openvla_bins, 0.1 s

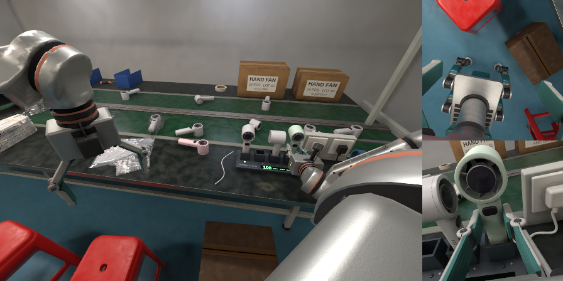R 366 34 785, 14 -39 91, 99 8 -12, 32. L -233 106 417, 0 81 59, 81 -34 47, 144. Camera 603, 0 -81 -59

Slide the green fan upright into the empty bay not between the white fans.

128 130 130 128 128 128 0 128 128 128 128 128 128 255
